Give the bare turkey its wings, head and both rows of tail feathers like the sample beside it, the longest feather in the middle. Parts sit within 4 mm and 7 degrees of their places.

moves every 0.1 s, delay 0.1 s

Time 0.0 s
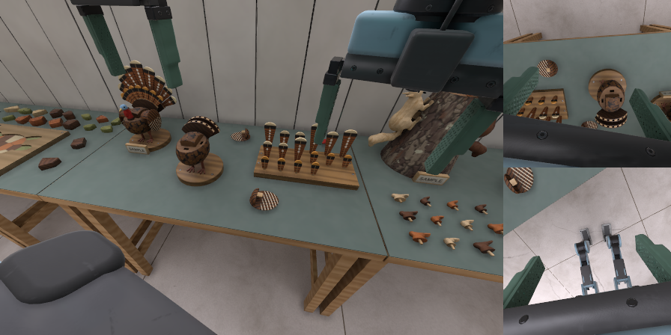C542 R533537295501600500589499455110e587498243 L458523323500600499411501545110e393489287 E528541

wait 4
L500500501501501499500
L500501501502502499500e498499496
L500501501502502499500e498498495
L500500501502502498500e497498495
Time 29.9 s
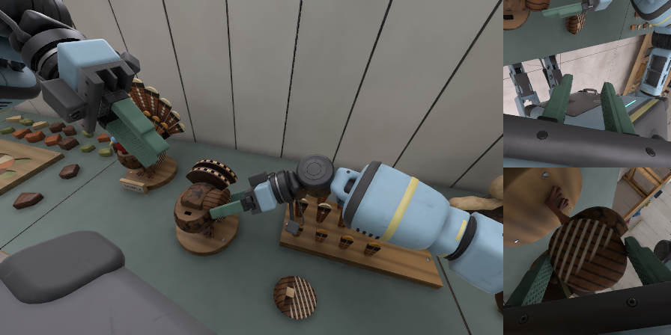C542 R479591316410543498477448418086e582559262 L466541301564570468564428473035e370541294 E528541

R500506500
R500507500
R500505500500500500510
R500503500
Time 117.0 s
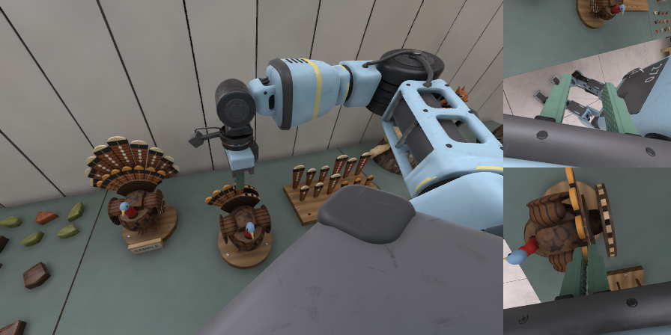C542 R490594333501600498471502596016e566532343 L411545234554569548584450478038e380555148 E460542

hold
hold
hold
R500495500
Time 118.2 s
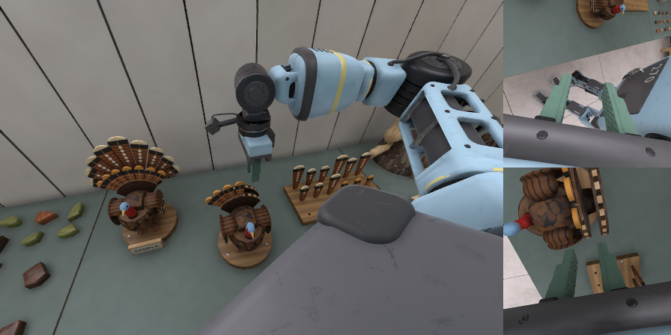C542 R503588339500600499471501596026e583535339 L411545234554569548584450478038e380555148 E460542

R547513518e542514481
R547513518
R548513518501500499500
R548514518
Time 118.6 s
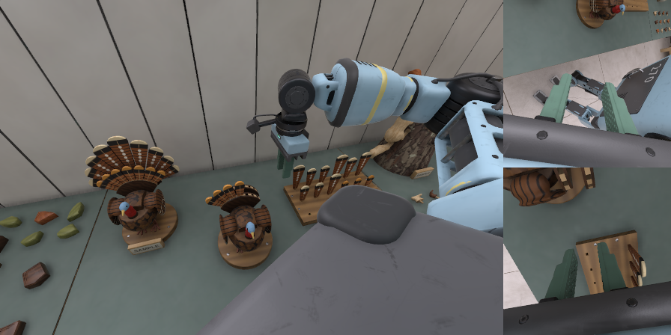C542 R521592346500600499471501596026e597540332 L411544234554569548584450478038e380555148 E460542

R547514518
R547513518
R547513518
R547513518
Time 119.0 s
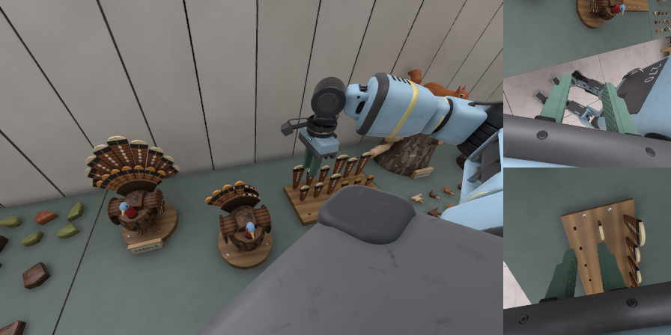C542 R544599355501600499471501596026e614549319 L411544234554569548584450478038e380555148 E460542

R547513518
R547514518
R547514518501500500500e513510480
R547513518e511511482 Le500500500
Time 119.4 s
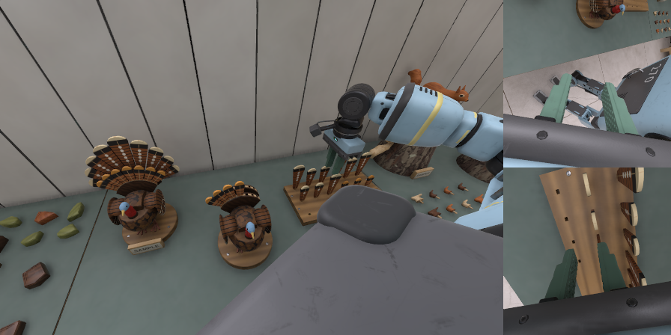C542 R565605364501600499471501596026e621552310 L411544234554569548584450478038e380555148 E460542

R547514518e508508486
R546517518e506504489
R543522516e504502493
R537526514e502501496
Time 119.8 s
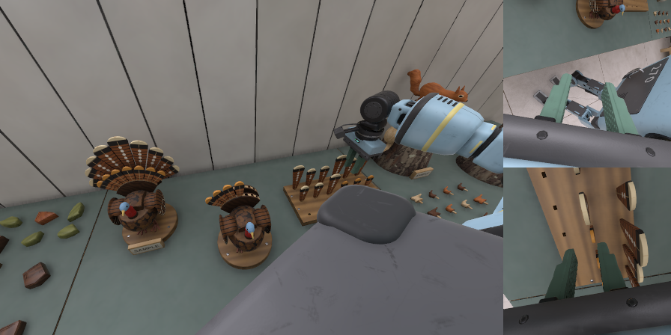C542 R584612372500600500471500596026e624555305 L411545234554569548584450478038e380555148 E460542

R529530512e499501501
R518531508e498501503
R509530504
R503524501
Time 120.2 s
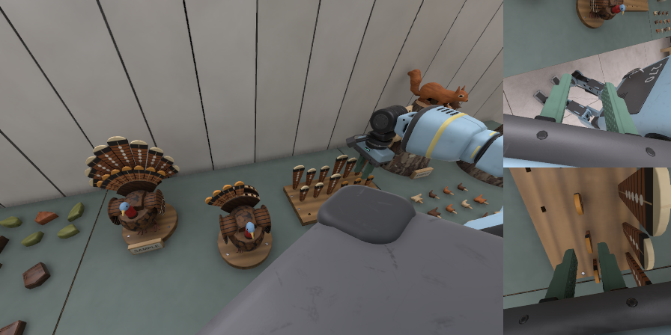C542 R595623376500600500471500596026e623555306 L411545234554569548584450478038e380555148 E460542

R500517500
R499509500
R500504500
hold
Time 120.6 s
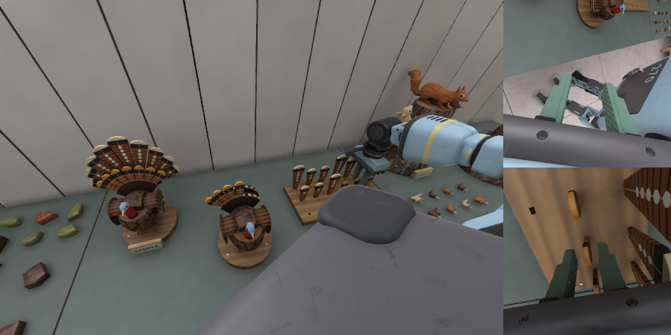C542 R596631376500600500471500596026e622555307 L411545234554569548584450478038e380555148 E460542

hold
hold
R500500500500500501474
hold
hold
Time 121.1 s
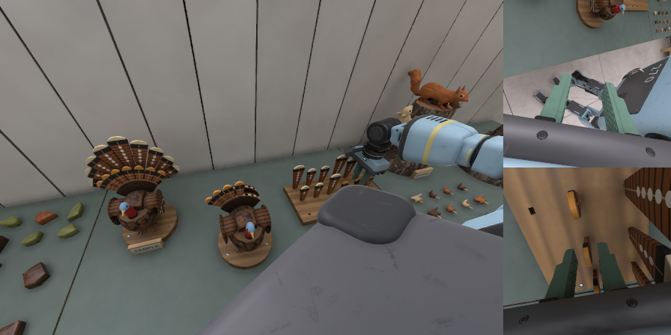C542 R596631376500600500471500596020e623555307 L411545234554569548584450478038e380555148 E460542

hold
hold
hold
R500496500
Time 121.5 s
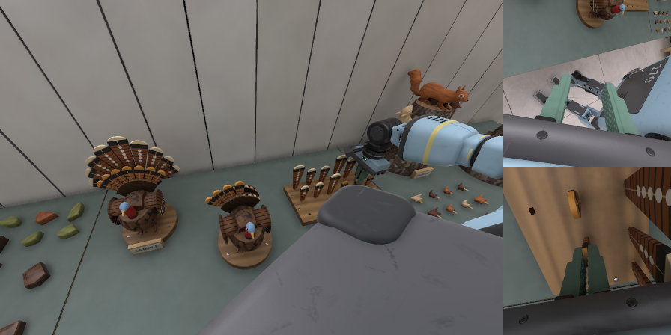C542 R596632376500600500471500596005e623555307 L411545234554569548584450478038e380555148 E460542

R500490500
R499480499
R497468498
R490460494e504503492
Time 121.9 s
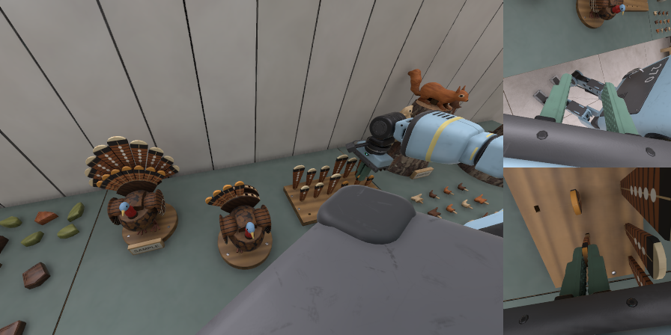C542 R595623376499600500471500596005e624555305 L411545234554569548584450478038e380555148 E460542

R482459488499500501500e503505494
R472462483499500502500
R464469477498500503500
R459477474498500504500
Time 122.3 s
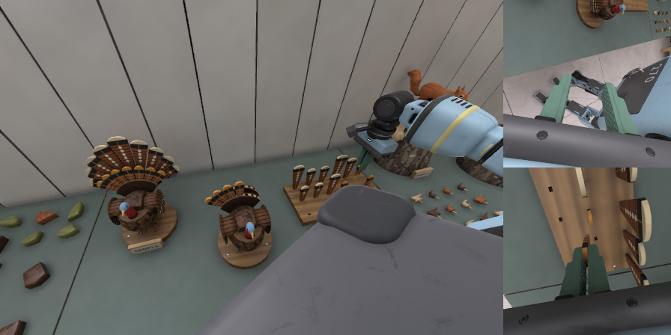C542 R584607369497600499471500596005e625556303 L411545234554569548584450478038e380555148 E460542

R455483473498500504500
R453486473499500504500e497500505
R452488474499500504500e495502508
R451488476498500504500
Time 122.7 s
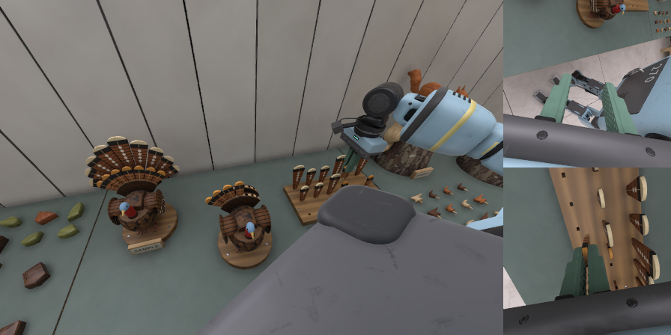C542 R565600357492600498471500596005e624556304 L411545234554569548584450478038e380555148 E460542

R450487477498500505500
R450488479498500505500
R450487481498500504500
R448486483498500504500
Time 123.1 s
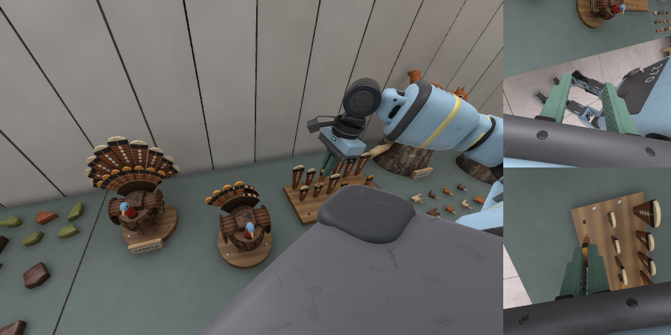C542 R546595348487599496471500596005e620553310 L410545234554570548584450478038e380555148 E460542

R447486485499500505500
R447487488499499505500
R447487489499499504500
R449488490499500504500
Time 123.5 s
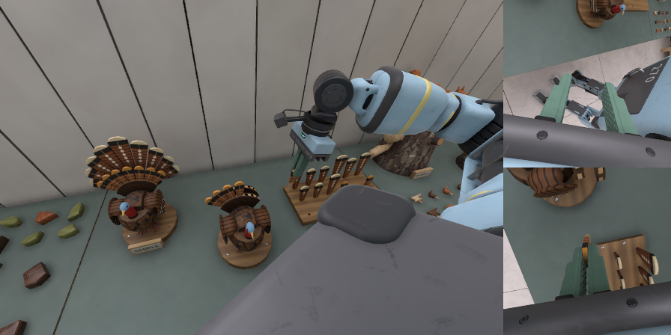C542 R523590342481598494471500596005e610546323 L410545234554570548584450478038e380555148 E460542

R451490491499500504500e468482524
R457493492499500504500e468483520
R465497493499500503500e476487514
R475502494499500502500
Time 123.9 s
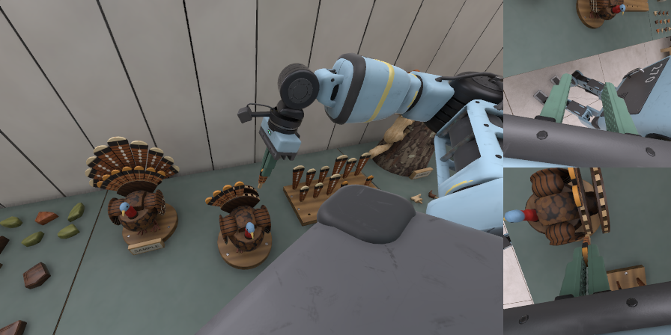C542 R504586337476597492471501596005e595538333 L411545234554570548584450478038e380555148 E460542

R485506497
R493509499500500501500
R497505500
hold
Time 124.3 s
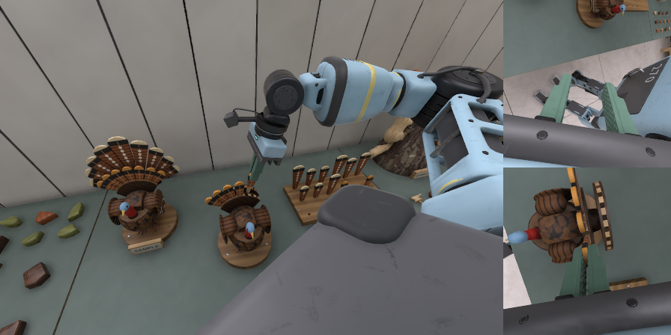C542 R498589336475596492471501596005e589537336 L410545234554569548584450478038e380555148 E460542

hold
hold
R500502499
R500504498499500500500
R499504499
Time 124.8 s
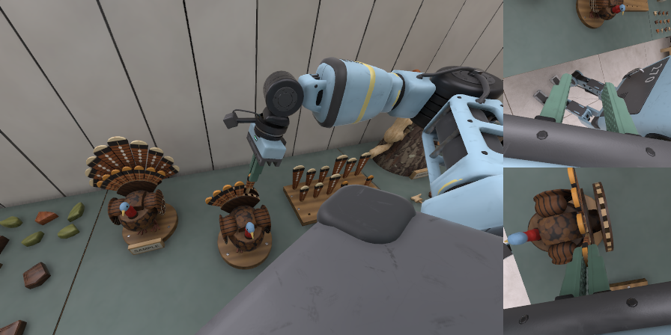C542 R497589335475596491471501596005e589537337 L410545234554569548584450478038e380555148 E460542

R499504500
R499504500
R499504499
hold
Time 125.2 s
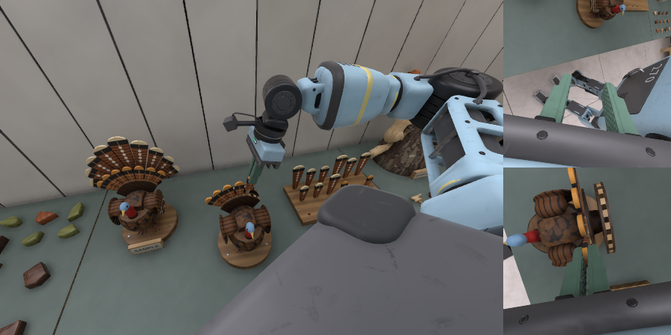C542 R497591335474596491471501596005e588537337 L410545234554569548584450478038e380555148 E460542

R500502500
hold
hold
R499505500
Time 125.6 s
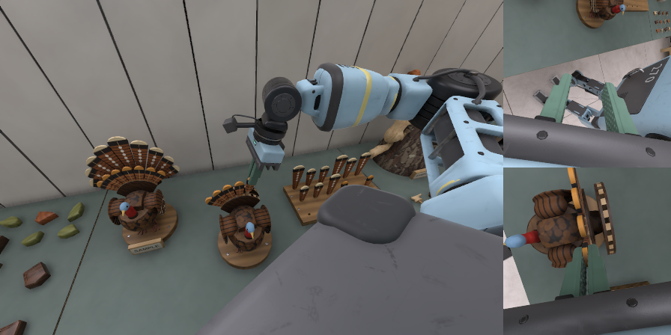C542 R497591335474596491471501596005e588537337 L410545234554569548584450478038e380555148 E460542

R498509499
R497509499
R498507500500500500512
R499504500
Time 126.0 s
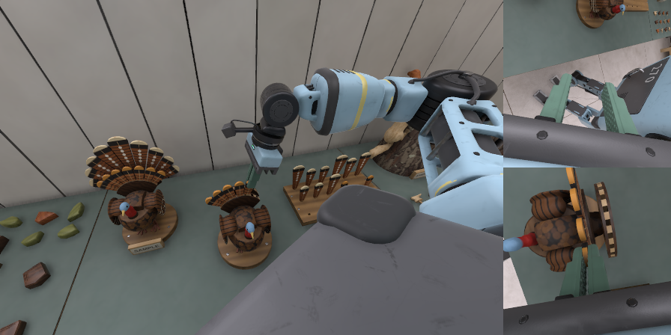C542 R496595335474596491471501596007e587538337 L410545234554569548584450478038e380555148 E460542

hold
hold
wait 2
R501495500
R504489501
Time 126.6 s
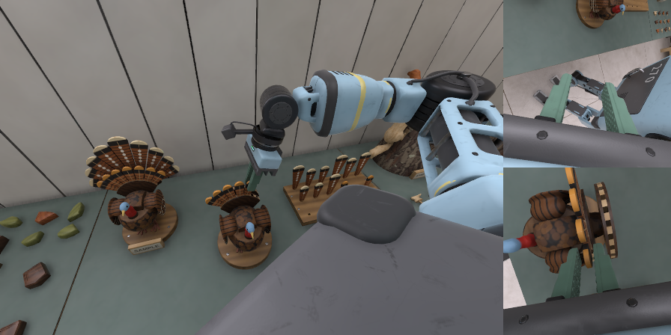C542 R496595335474596491471501596017e587538337 L410545234554569548584450478038e380555148 E460542

R507485503
R512485504500500499505
R522491508
R534499513500500498505
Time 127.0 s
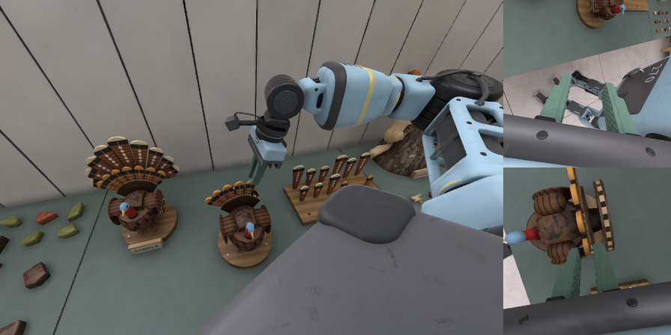C542 R499590336475596491471501596021e590538336 L410545234554569548584450478038e380555148 E460542

R543506517501500497500
R547511518501500496500
R549515518501500496500
R549516518502500497500
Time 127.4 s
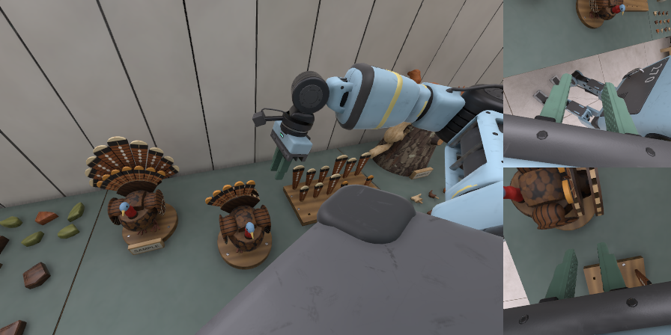C542 R518592344479597492471502596026e606545326 L410545234554569548584450478038e380555148 E460542

R549516519502500497500
R549516519501500496500
R548516518501500496500e518513477
R548516518501500496500e516514478
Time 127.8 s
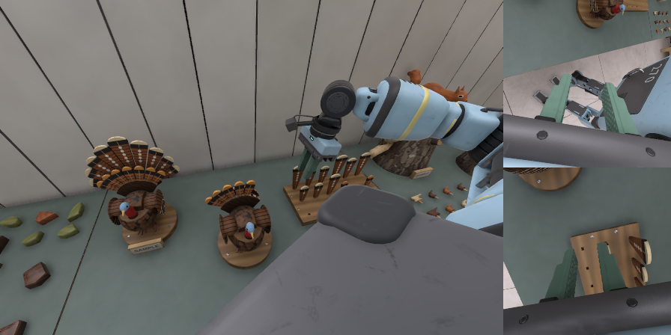C542 R539599352483598494471501596026e616550316 L410545234554569548584450478038e380555148 E460542

R548516518501500496500e514512480
R549514519502500496500e512508482
R549516518501501496500e510508483
R548516518501501497500
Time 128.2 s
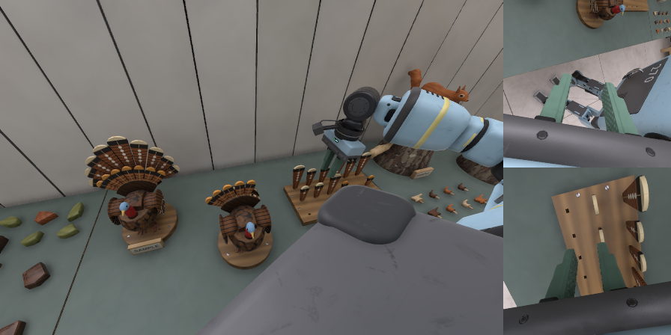C542 R561605361489599496471501596026e622554308 L411544234554569548584450478038e380555148 E460542

R547515519502500497500
R549517518501500496500
R548516518501500496500
R547515518502500496500e502502495
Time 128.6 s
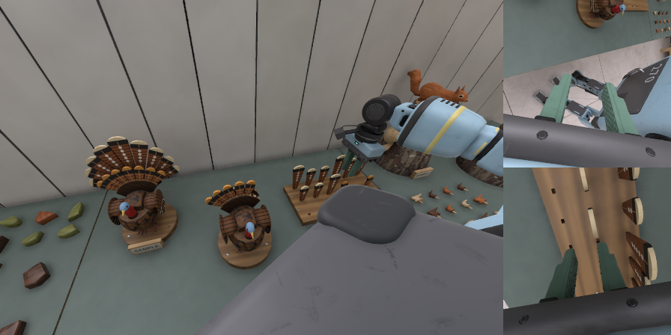C542 R579612368492600497471501596026e624555304 L411545234554569548584450478038e380555148 E460542

R547516518502500496500e500503499
R545517517501500497500e499501501
R539518515501500497500
R532519513501500497500
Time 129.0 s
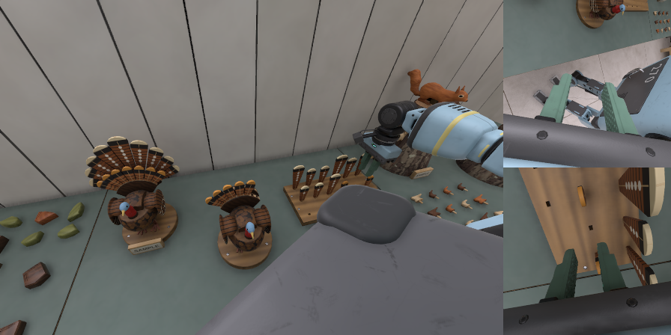C542 R601620377498600499471501596026e624555304 L411545234554569548584450478038e380555148 E460542

R520519509501500498500
R511519505
R504517502
R501515501
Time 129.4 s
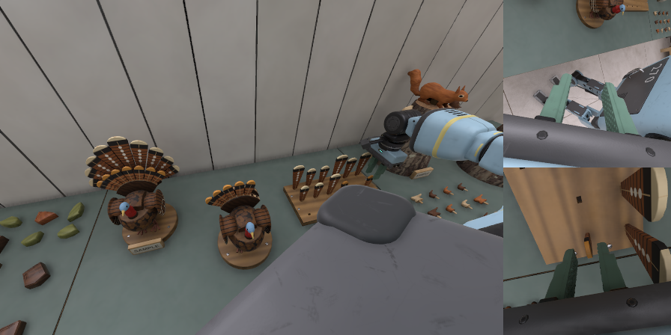C542 R609627380500600499471500596026e623555306 L411545234554569548584450478038e380555148 E460542

R500509500
R500504500
hold
hold
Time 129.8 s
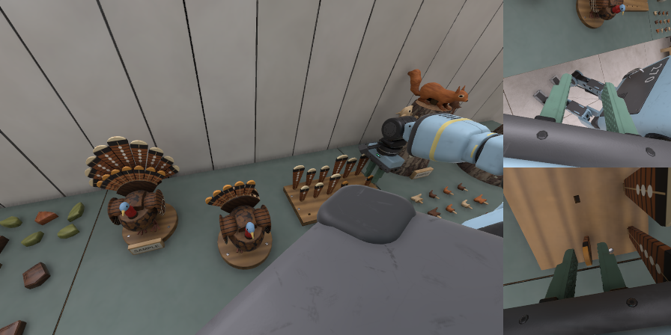C542 R609632380500600500471500596026e622554308 L411545234554569548584450478038e380555148 E460542

hold
R500500500500500500475
hold
hold
hold
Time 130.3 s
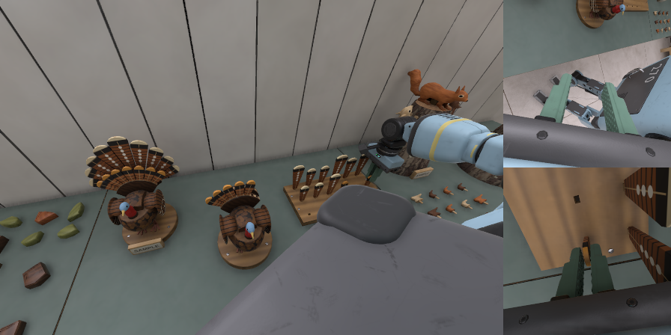C542 R609632380500600500471500596006e622554308 L411545234554569548584450478038e380555148 E460542

hold
hold
R500497500
R500491500
R498485499
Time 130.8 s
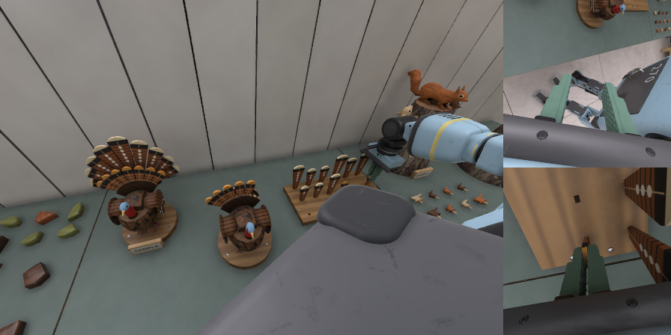C542 R609630380500600500471500596005e622554307 L411545234554569548584450478038e380555148 E460542

R495482497
R487481492500500502500e505505490
R475481485499500504500e507506487
R464481478498500506500e507505486
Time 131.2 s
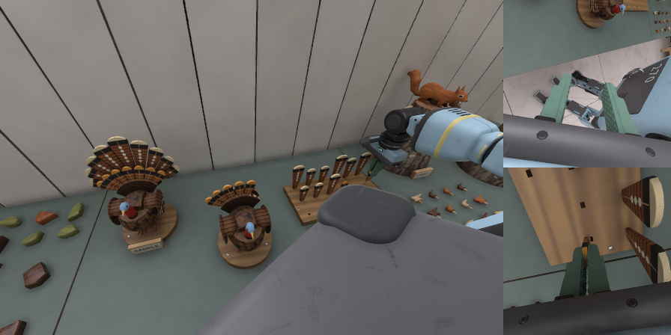C542 R603622377497600500471499596005e625556303 L410545234554569548584450478038e380555148 E460542

R458481474497500507500e506505488
R455481473497500508500e505504489
R454483472497500508500e504504491
R452483473498500508500e502503495
